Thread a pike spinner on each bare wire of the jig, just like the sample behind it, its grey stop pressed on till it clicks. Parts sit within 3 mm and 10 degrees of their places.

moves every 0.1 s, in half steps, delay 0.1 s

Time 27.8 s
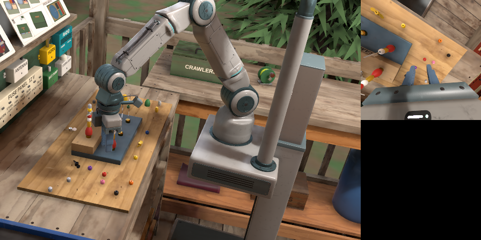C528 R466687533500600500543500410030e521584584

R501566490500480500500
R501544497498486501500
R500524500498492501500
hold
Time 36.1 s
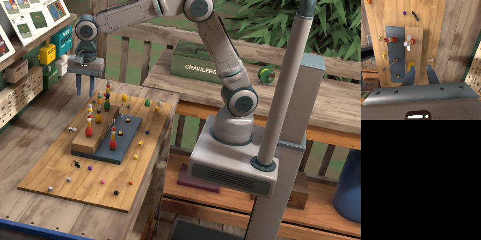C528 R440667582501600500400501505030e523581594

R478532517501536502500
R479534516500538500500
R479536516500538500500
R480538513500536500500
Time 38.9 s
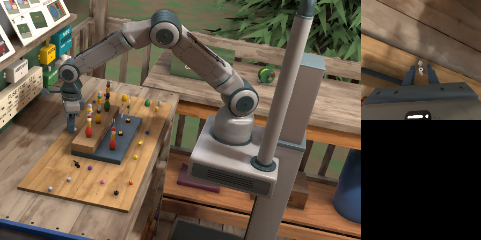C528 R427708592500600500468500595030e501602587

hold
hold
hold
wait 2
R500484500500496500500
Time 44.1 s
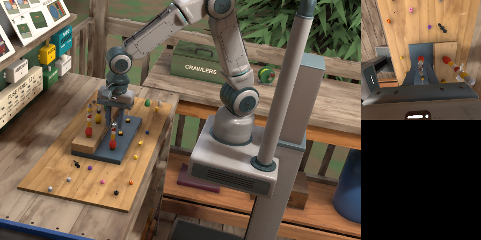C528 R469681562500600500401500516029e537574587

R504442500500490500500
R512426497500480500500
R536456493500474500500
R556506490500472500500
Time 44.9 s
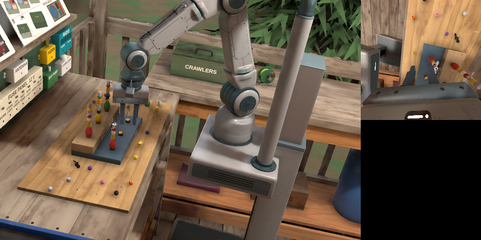C528 R481679560500600500401500486029e547570590

R530588495500476500500
R524580496500482500500
R515558497500490500500
R509536499
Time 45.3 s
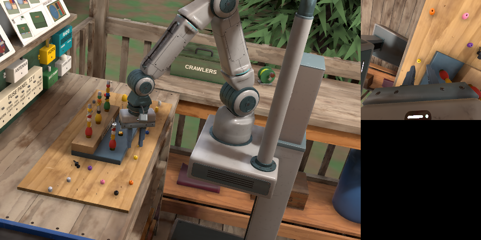C528 R488698558500600500406500467029e539574586

hold
R501504502
hold
R500500500
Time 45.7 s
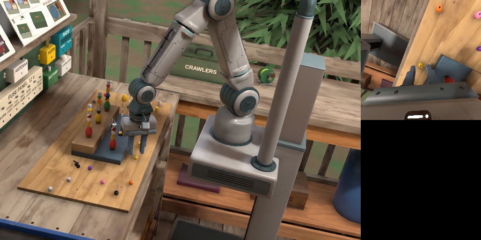C528 R489703558500600500406500466029e536575584

hold
hold
R500510500
R501522497
R499524498
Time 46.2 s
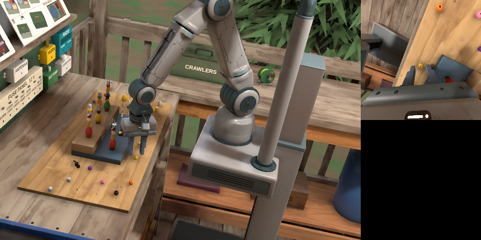C528 R489705558500600500406500466029e536576584

R500518500
R501510502
R500504500
R500502500
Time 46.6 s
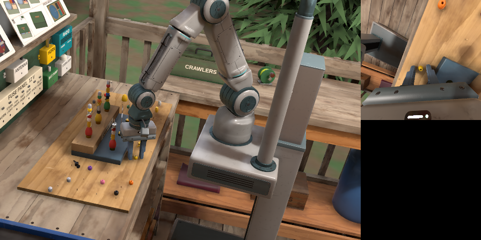C528 R489708558500600500406500466029e533577582

R500500500500500500471
hold
hold
hold
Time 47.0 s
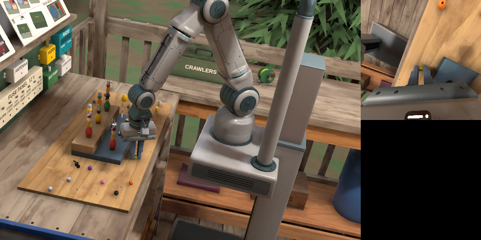C528 R489708558500600500406500466012e533577582

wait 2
R500486500500494500500
R498468501500490500500
R494442502500482500500
R488420503500474500500
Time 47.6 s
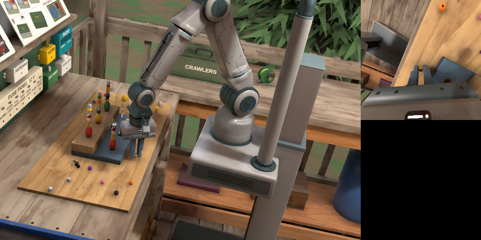C528 R489705558500600500407500462012e535576583

R479408504500470500500
R470408505500470500500
R458412508499468498500
R447418510499468498500
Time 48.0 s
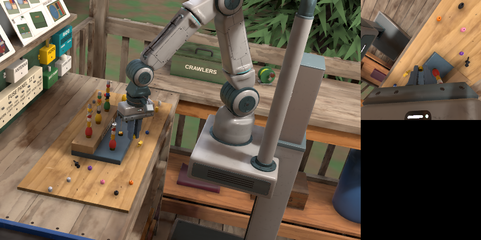C528 R484686559499600500417499444012e544571590

R441434512500472500500
R440452510500474500500
R453480509500482500500
R473502506500488500500
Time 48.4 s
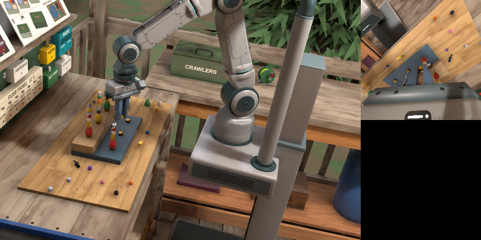C528 R472671561500600500432500427012e543571592

R489508502
hold
hold
R500500500
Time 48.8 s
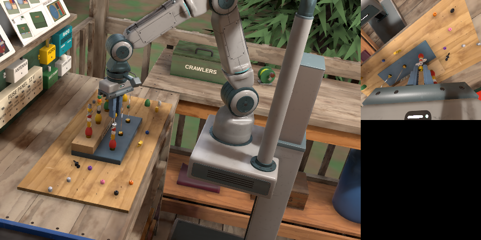C528 R468672562500600500436500423012e540572592

hold
R498506501
R498510501
R500512500
R500512500
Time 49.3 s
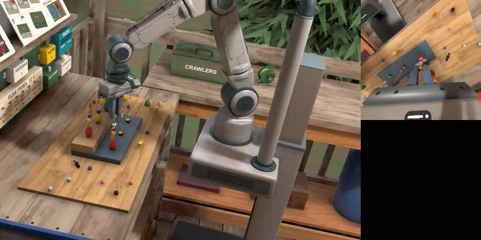C528 R468673562500600500436500423012e540572592

R501516502
R501520502
R500522500
R500518500
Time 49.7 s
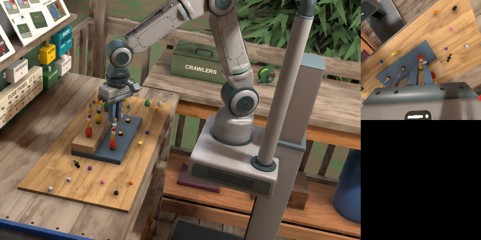C528 R468677562500600500436500423012e538573592

R500510500
hold
hold
R500500500500500500518
hold
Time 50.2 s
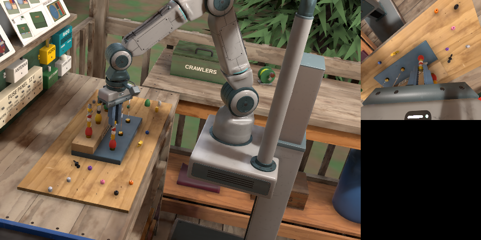C528 R468679562500600500436500423012e537574591

hold
hold
R501498502
R501486502
R499468498
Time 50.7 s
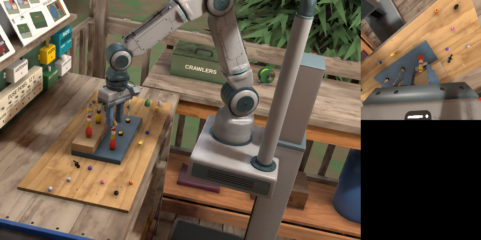C528 R468679562500600500436500423030e537574591

R496444493500494500497
R489430483500488500500
R473454458500484500500
R458494434500480500500e449526480
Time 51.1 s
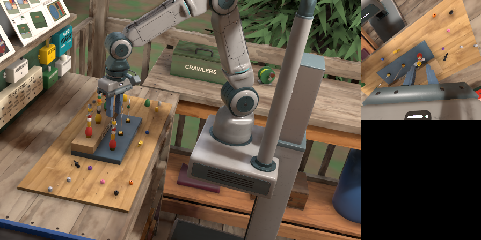C528 R467668560500600500439500421027e540572592

R450528423502478499500
R452542426500476500500
R456550428498476501500
R457556430498476501500
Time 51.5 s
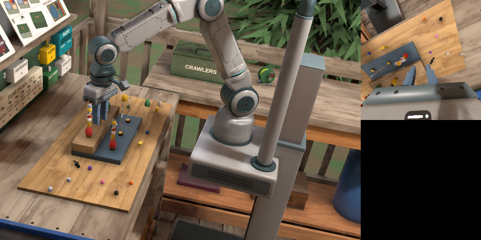C528 R457671545500600500453500412027e528579586

R457560430500476500500
R457560433500478500500
R461564435498478501500
R462566441499478503500
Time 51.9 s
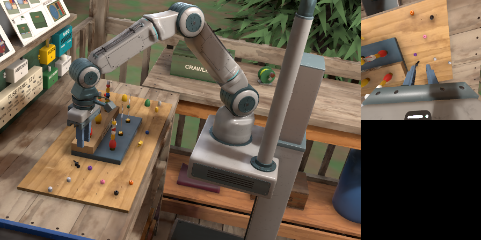C528 R448683530501600500469501405027e514592577

R470568453499482503500
R478568466498488501500
R489552483
R497534495
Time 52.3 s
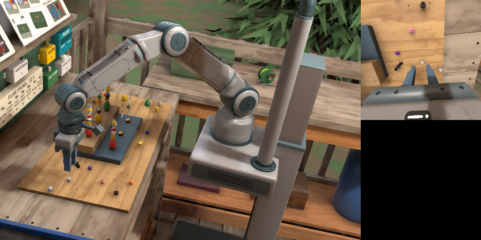C528 R441698519500600500482500402027e505605569

R502514499
R500504500
hold
hold
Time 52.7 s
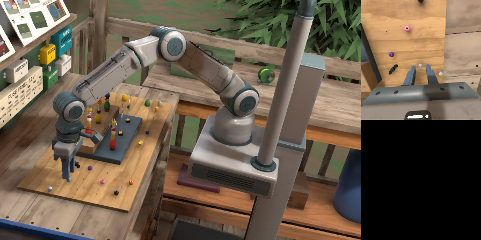C528 R441703518500600500483500401027e504608568

R501512502
R501524502
R501526502
R501518502
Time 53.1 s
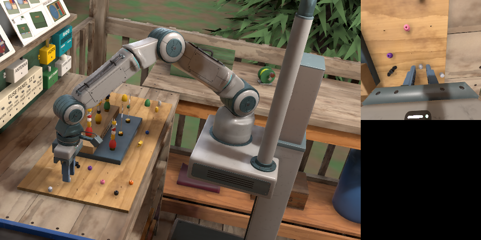C528 R441706519500600500483500401027e503609568

R501510502
R498506501
hold
hold
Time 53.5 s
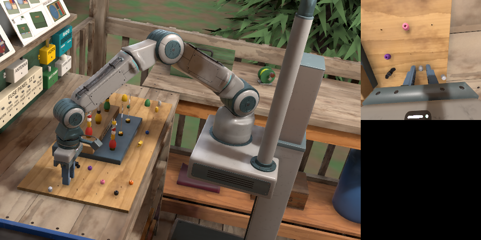C528 R440708519500600500483500401027e502610567

R501500502500500500473
hold
hold
hold
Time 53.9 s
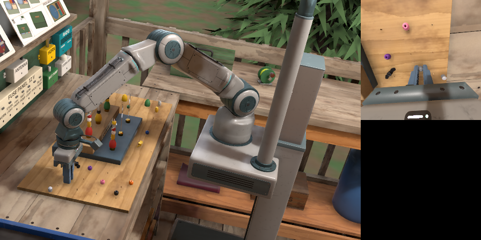C528 R441709519500600500483500401011e502610567

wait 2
R502484503
R508466512
R521446532
R532432550
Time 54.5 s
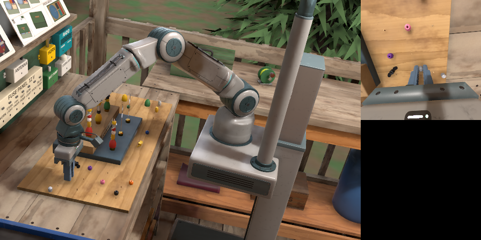C528 R441705520500600500483500401011e504607569

R543424563
R545426571
R548432574
R550436577
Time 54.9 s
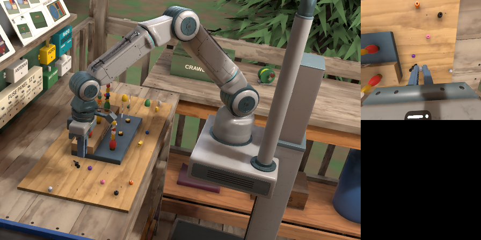C528 R450690533499600499483499402011e514591579

R551438579502500499500
R551442579
R549450576
R543462570
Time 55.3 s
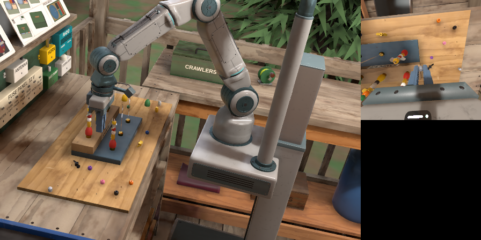C528 R461676550499600500483500402011e529578590

R531480552
R519496530
R509502513
hold
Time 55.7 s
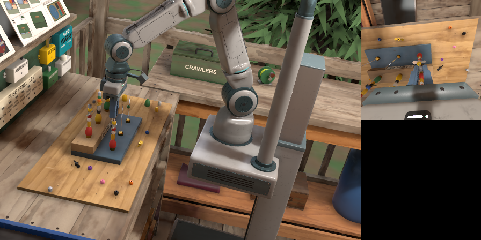C528 R468671561500600500483500401011e539573595

hold
hold
R500506500
R500510500
R498512501
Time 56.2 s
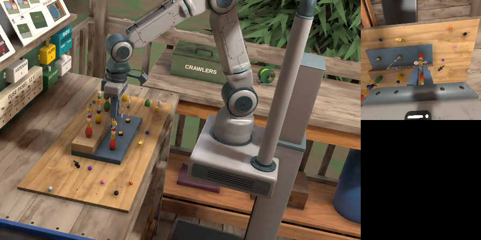C528 R468672561500600500483500401011e539573595

R498512501
R500514500
R500516500
R500518500
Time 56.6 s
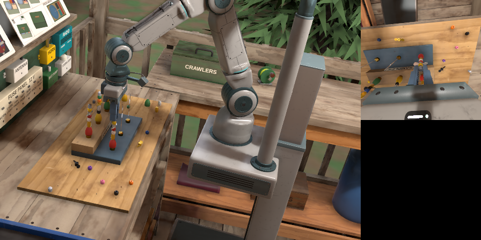C528 R468675561500600500483500402011e537573595

R501518502
R501520502
R500516500
R500506500
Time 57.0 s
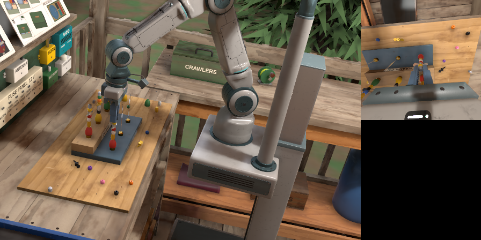C528 R468676561499600500483500401011e537573594

R500494500
R500492500
hold
hold
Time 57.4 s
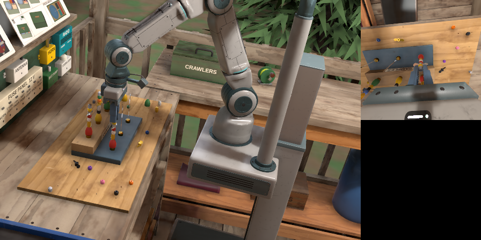C528 R468676561500600500483500402011e537573594

R500492500500500500517
hold
hold
R501500502
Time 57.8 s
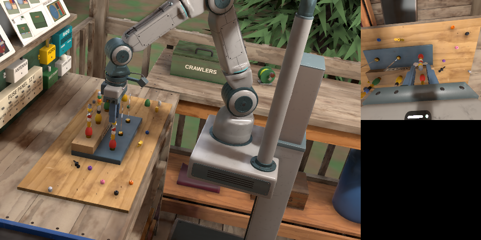C528 R468674561500600500483500401028e537573595

R500494504500500500512
R500478507
R500468529
R501470564
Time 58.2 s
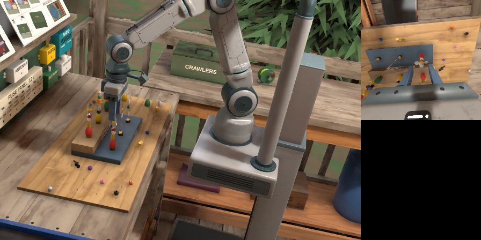C528 R468671563500600500483500401040e539573595

R500482593
R501498604
R500512607
R500520607
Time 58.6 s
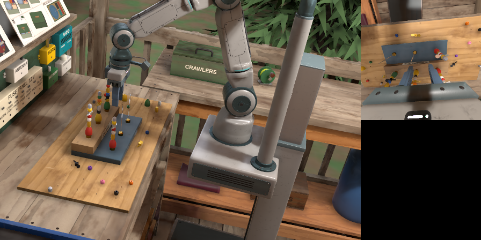C528 R468669583500600500483500401040e544570600

R500524607
R500528607
R499532605
R499534603
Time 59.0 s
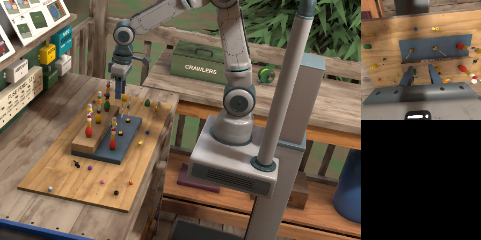C528 R468675606500600500483500401040e544570606

R499536603
R499538603
R499538603
R501540602e475518550
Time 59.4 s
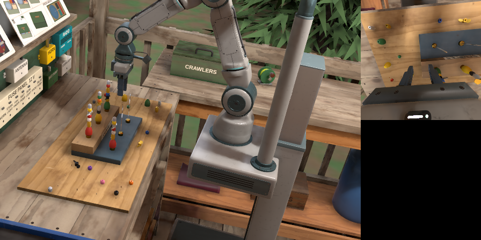C528 R468683629500600500483500401040e539573613

R501542602
R498542601
R500542595
R500542585
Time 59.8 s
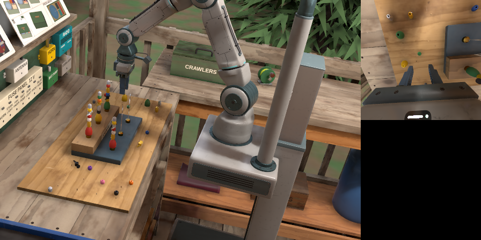C528 R468692651501600500483500401040e533578624

R499536569
R500526545
R501514523
hold
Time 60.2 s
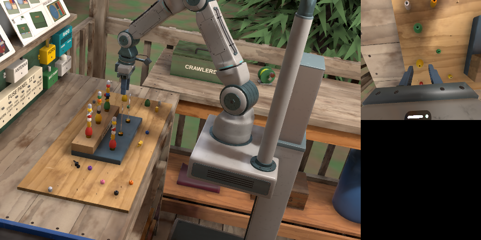C528 R469699664501600500483500401040e528583633

hold
hold
hold
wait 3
R502518499
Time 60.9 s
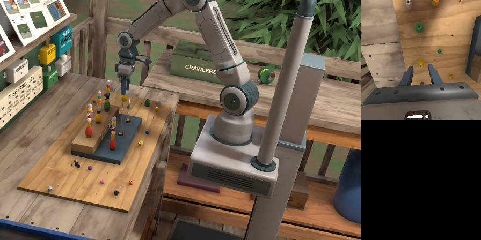C528 R469699665500600500483500401040e528584633

R502534499
R502536499
R502528499
R502516499
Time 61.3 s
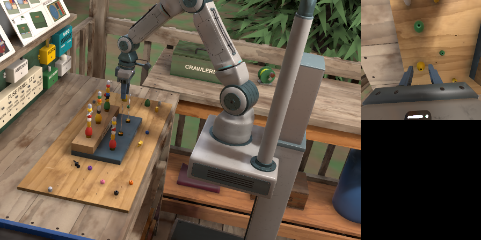C528 R469705665500600500483500401040e525586634

R500508500
hold
R500502500
R500500500500500500460
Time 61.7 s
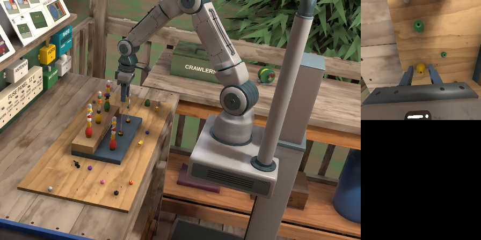C528 R469707664500600500483500401040e524587635

hold
hold
hold
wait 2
R500486496
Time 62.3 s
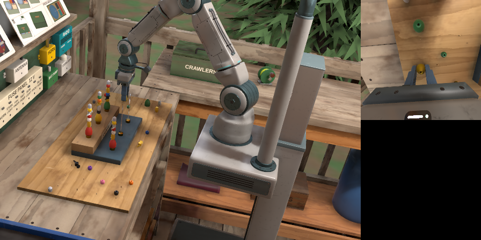C528 R469707664500600500483500401022e524587635

R500468488
R501448468
R502436448
R506432432
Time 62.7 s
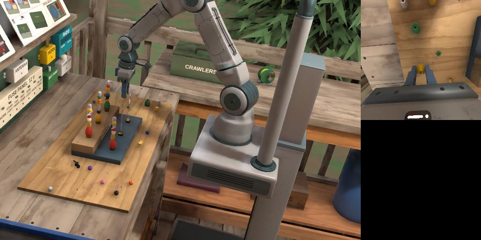C528 R469701661500600500483500401022e527583632

R507434422
R505440416
R504444414
R505448411
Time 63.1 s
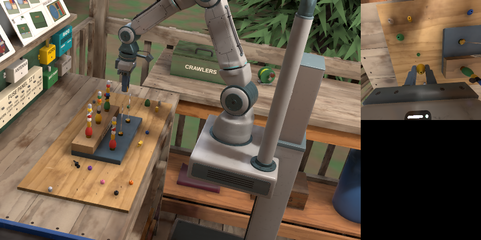C528 R470686645500600501483501401022e536575621

R506450410
R505454409
R506458406
R506460406
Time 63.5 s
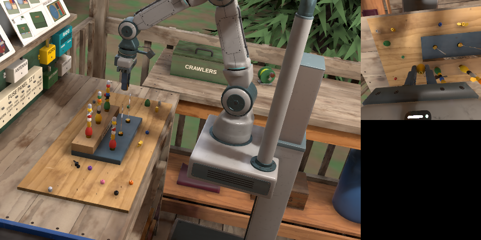C528 R471675625500600501483501402022e545570611

R505464404
R505470401
R505478401
R505492409
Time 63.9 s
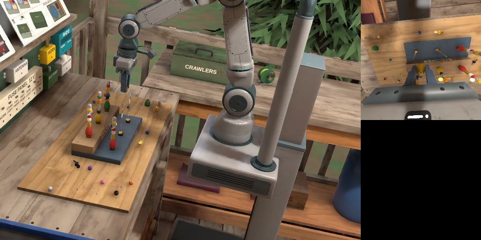C528 R472667603500600501483501402022e550568605

R506508420
R504520450
R502522477
R501514494
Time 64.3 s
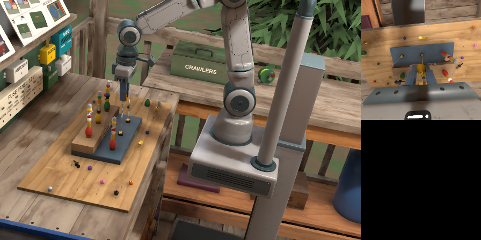C528 R473668587500600501483501401022e549569602

R500504500
hold
hold
R500500500
hold
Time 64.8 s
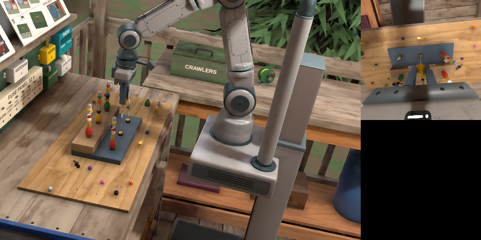C528 R473670586500600500483500402022e548569602

R500506500
R498510501
R498512501
R500512500
R500518500
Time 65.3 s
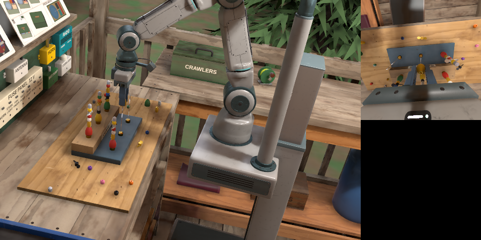C528 R473672586500600500483500401022e547569602

R500528500
R500548500
R500566500
R500574500
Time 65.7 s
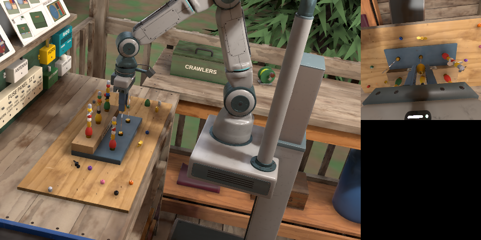C528 R473679586500600500483500402022e543570602

R500568500
R500550500
R500530500
R500512500
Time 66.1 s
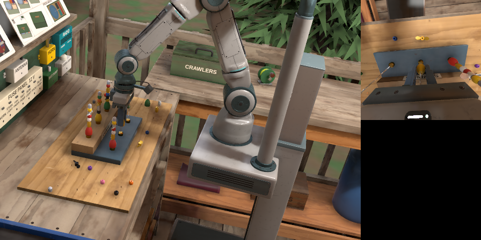C528 R473693586500600500483500401022e535574602

hold
hold
R500500500500500500518
hold
